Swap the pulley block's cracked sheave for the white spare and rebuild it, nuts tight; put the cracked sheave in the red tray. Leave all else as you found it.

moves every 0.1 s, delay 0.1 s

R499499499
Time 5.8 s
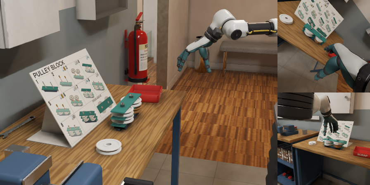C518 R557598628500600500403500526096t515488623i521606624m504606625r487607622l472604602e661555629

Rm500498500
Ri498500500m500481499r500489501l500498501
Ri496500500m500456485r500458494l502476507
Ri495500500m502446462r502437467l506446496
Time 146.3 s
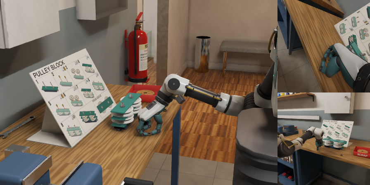C518 R510654588500600500406500466005t518533606i518561608m506545562r490542556l478542551e605618569

R500489499
R499482499
R497475501
R491469507
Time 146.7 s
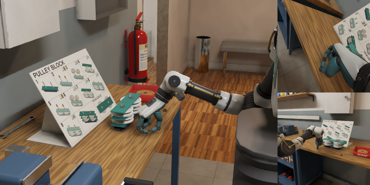C518 R510649588500600500406500466005t518533606i518561608m506545562r490542556l478542551e604617571

R483466514
R475468520
R469472525
R467475526
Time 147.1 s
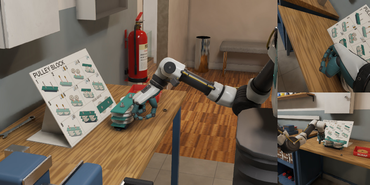C518 R502636595500600500406500466005t518533606i518561608m506545562r490542556l478542551e591611575

R467475526
R468475526
R471478524501500500500
R479489518
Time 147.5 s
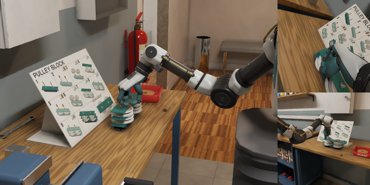C518 R489627606500600499406500466005t518533606i518561608m506545562r490542556l478542551e573599577

R488501510
R496505504
hold
R501499498
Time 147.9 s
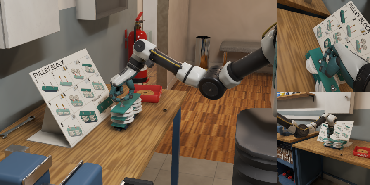C518 R484627610501600500406501466005t518533606i518561608m506545562r490542556l478542551e568596577

Rt500506497i502491495r500501499
hold
hold
hold
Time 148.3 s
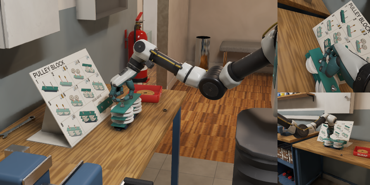C518 R484628610500600500406500466005t518533606i518560608m506545562r490543556l478542551e569596576

R501500499
R502502499
R502503499
R501503499
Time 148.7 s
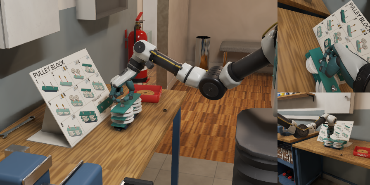C518 R484629610500600500406501466005t518533606i518560608m506545562r490543556l478542551e569597576

hold
hold
R501498498
hold
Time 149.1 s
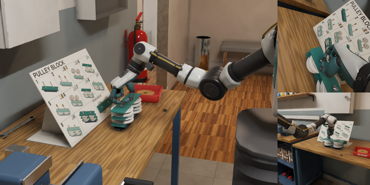C518 R484630611500600500406501466005t518533606i518560608m506545562r490543556l478542551e569597576

hold
hold
R501501498
R501503498
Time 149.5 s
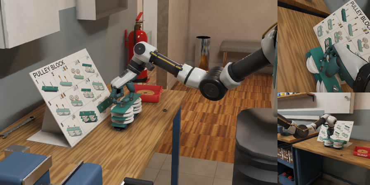C518 R484630611500600500406500466005t517533606i518560608m506545562r490543556l478542551e569597576

R501503498
hold
hold
hold
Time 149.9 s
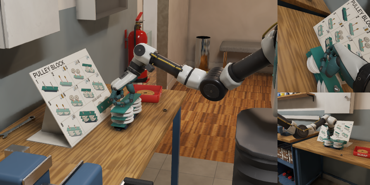C518 R484631611500600500406500466006t517532607i519560608m506545562r490543556l478542551e569597576

Rt500503499i501496498
Rt501500500i500499500
Rt500498500i500502500
Rt500496500i500504500
Rt499494500i499507500m500499503r500499502l500499501
Rt500494500m500499506r501497503l501497503
Rt500498500i499503500r500498506l500499504
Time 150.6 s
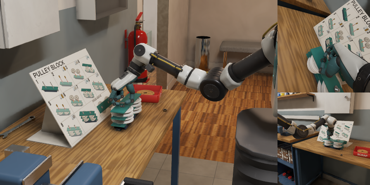C518 R484631610500600500406500466015t517526607i518567608m506544566r490541557l478540552e569597576

Rm500500506r500499504l500499503
Rm500500505l500501504
Rm500499505r500500502l501499504
R502498496r500500502l501499504
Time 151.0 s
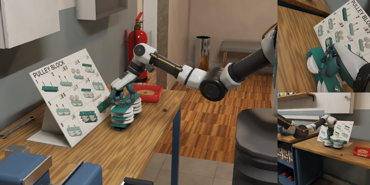C518 R484631610500600500406500466015t517526607i517568608m506544572r490540562l478540557e569597576

R503500492r500500502
R505501488r500500502
R505502487r500500502
R507501495r500500502
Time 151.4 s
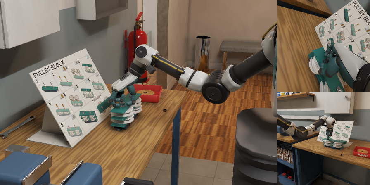C518 R485632607500600500406500466015t517526607i517568608m506543574r490540564l479539560e571599575

R510500508
R506498519
R497498523
R487498517
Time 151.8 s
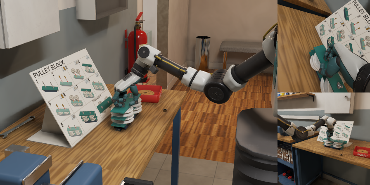C518 R486632612500600500406500465016t517526607i517571608m506543574r490540566l479539560e572598578

R482498506i500496499
R483498489
R492497478i500499500
R505497475
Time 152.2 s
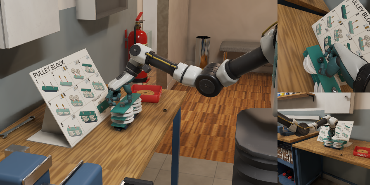C518 R481633612501600500406500466015t517526607i517567608m506543574r490540566l479539560e565594576

R516498479i500501500
R518498489t505503499
R518498507t502502499
R509498519
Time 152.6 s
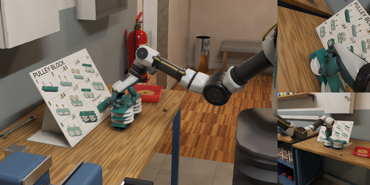C518 R486632607500600501406500466014t518526607i517568608m506543574r490540566l479539560e572601574

R496499524t499500500
R486499517t499499500
R482499506i499497499
R484498489i500498500
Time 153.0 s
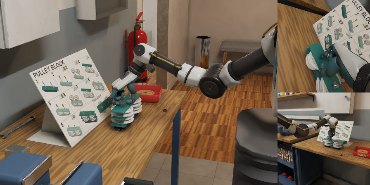C518 R484633614501600500406501466014t517527606i517568608m506543574r490540566l479539560e569595578

R492496478i500499500
R505497475
R515498479
R518498488t505502499
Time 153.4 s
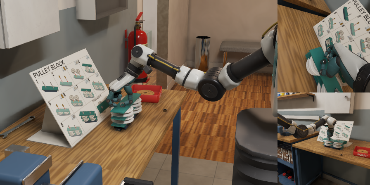C518 R483633608500600500406500466016t515525607i517567608m506543574r490540566l479539560e567597575

R518498507
R510499519t500501500
R497499524
R486498517
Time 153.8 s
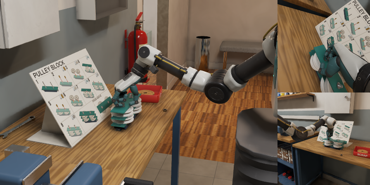C518 R486632611500600500406500465015t517527606i517570608m506543574r490540566l479539560e572598577

R481498507
R484498490t500499500
R493497478
R505498475
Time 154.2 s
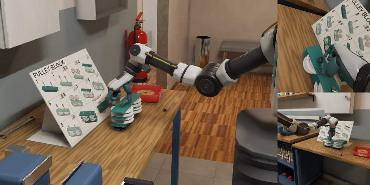C518 R481633612501600500406500466014t517526606i517567608m506543574r490540566l479539560e565593576

R515498478
R518498488t505502499
R518498507
R509499519t500501500
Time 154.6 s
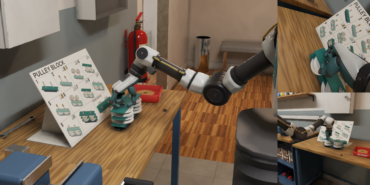C518 R486632607500600501406500466014t518526606i517567608m506543574r490540566l479539560e572601574

R497499524t499500500
R486498518
R482498507
R484498489500500501500
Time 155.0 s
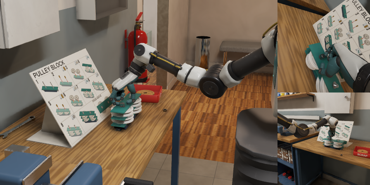C518 R483633614501600500406500466014t517526606i517568608m506543574r490540566l479539560e567594577

R493497478
R505497475
R515498479
R518498488t505502499
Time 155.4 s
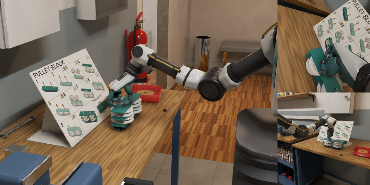C518 R483632609500600500406500466015t515525607i517567608m506543574r490540566l479539560e568597575

R518498506
R509499519
R497500524t499500500
R486498518
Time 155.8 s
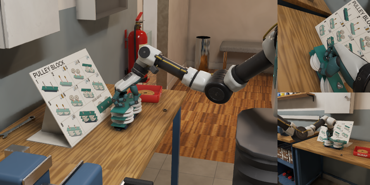C518 R486632611499600500406499465015t518527606i517570608m506543574r490540566l479539560e572598578

R482498507
R484497489
R493497477
R504497475
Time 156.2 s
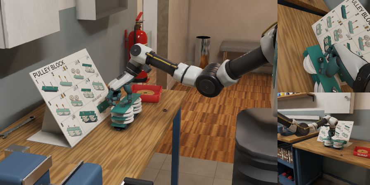C518 R481632611500600500406500466015t515526607i517567608m506543574r490540566l479539560e566595575

R515498479
R518498488t506501499
R518498506t503501499
R513499514t501500500
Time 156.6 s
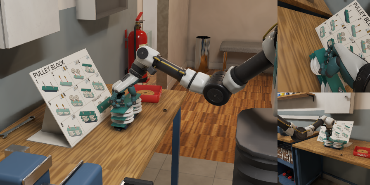C518 R487632607500600500406500466014t518526606i517567608m506543574r490540566l479539560e574601576

Rt499500500
hold
hold
R495499511
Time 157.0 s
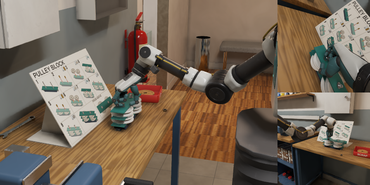C518 R488632609500600500406499466015t517526606i517568608m506543574r490540566l479539560e574600577

R489499518
R483498514
R481498499i500497499
R487497482i500499500
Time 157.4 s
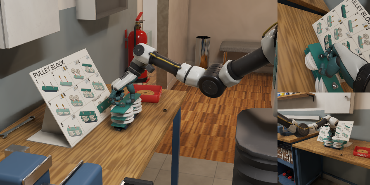C518 R482633614500600499406500466014t517526606i517567608m506543574r490540566l479539560e566594577

R498497475
R511498477
R518498482t504501499
R519498497t504502499
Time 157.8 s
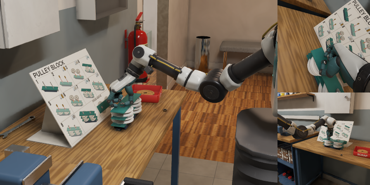C518 R484632607500600500406500466014t516526607i517567608m506543574r490540566l479539560e571600574

R515498514t501501500
R502499522
R491499522
R483498514i500499500
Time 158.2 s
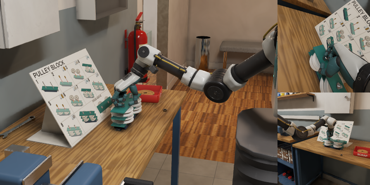C518 R485632613500600500406500466015t518527607i517569608m506543574r490540566l479539560e571597578

R482498499i500498499
R488497482
R499497475
R511498477
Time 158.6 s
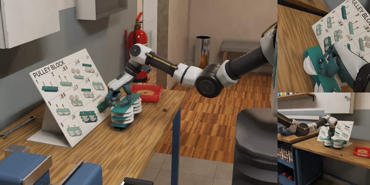C518 R481632611500600501406500466016t514525607i517567607m506543574r490540566l479539560e567596575

R517498482
R518498498
R514498513
R503499522
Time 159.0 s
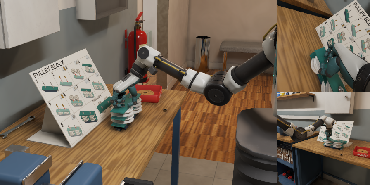C518 R487632608500600500406500466014t517526607i517567607m506543574r490540566l479539560e573601575

R491499521
R484498514
R482498499i500498500
R488497483
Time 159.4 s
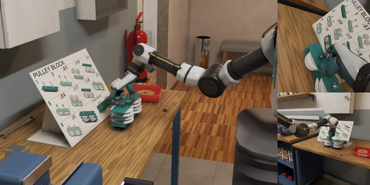C518 R482633614500600499406500466014t517527607i517567608m506543574r490540566l479539560e566594577

R498497475
R511498477
R518498482
R518498498t503502499
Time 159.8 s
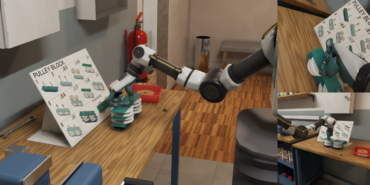C518 R485632607500600500406500466014t517526607i517567608m506543574r490540566l479539560e571600574

R514499513
R502499522
R492499522
R484498514t499500500
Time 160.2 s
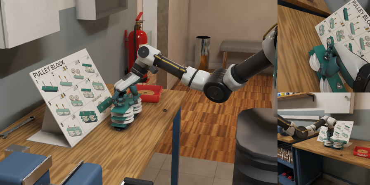C518 R486632611499600500406499465015t518526606i517570608m506543574r490540566l479539560e573599577

R481498498
R487497482
R498497475
R511498478
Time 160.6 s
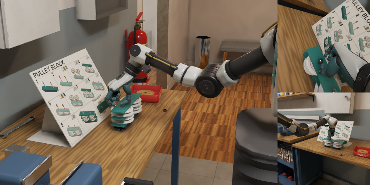C518 R481632611500600501406500466015t513525607i517567608m506543574r490540566l479539560e567596575

R519498482t505502499
R519498497t505502499
R515498513t501501500
R502499522
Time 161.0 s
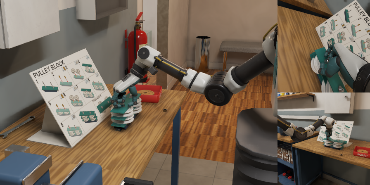C518 R487632608499600500406500466014t518526606i517567608m506543574r490540566l479539560e573601575

R491499522t499500500
R484498514
R481498499
R487497482
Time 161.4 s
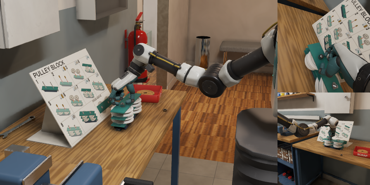C518 R482633614500600499406500466014t517527606i517568608m506543574r490540566l479539560e566594577

R498497475
R511498476
R518499481t506501499
R518498497
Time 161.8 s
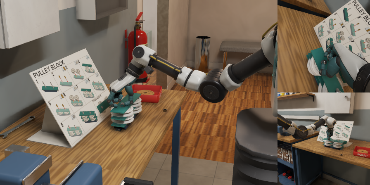C518 R484632607500600500406500466015t515526607i517567608m506543574r490540566l479539560e569598575

R515498513
R503499522t499500500
R491499522t499500500
R484498514
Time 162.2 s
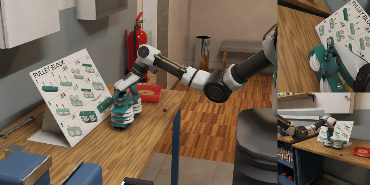C518 R486632611500600500406499465016t517526606i517570609m506543574r490540566l479539560e573599577

R481498498i500497499
R488498482i500499500
R498497475
R511498477
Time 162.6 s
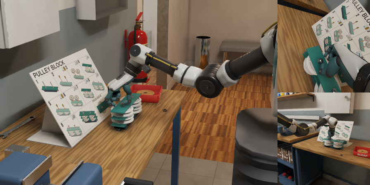C518 R481632611500600501406500466015t512525607i517567608m506543574r490540566l479539560e567596575

R518499481t506501499
R518498497t505502499
R516498512t501501500
R509498513
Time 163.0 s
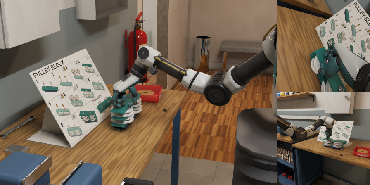C518 R487632607499600500406500466014t518526606i517567608m506543574r490540566l479539560e573601575

Rt499500500
hold
Ri500499499
hold
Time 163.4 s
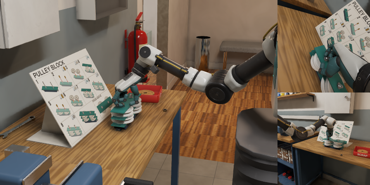C518 R488632609500600500406499465015t517526607i518569608m506543574r490540566l479539560e574600577

R499499508
R492499517i499497499
R485498518
R481498506
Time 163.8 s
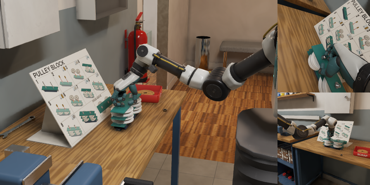C518 R485633614500600500406500466015t517526607i517568607m506543574r490540566l479539560e569595578

R484497489
R493497477i500500501
R505497475
R515498478i500501500
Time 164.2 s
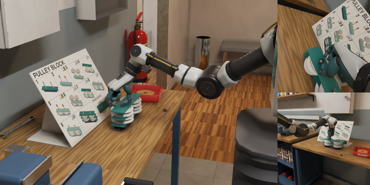C518 R482632610500600500406500466016t513525608i517567608m506543574r490540566l479539560e568597575

R518499489t505502499
R518499507t502501499
R509499519
R497499523t499500500
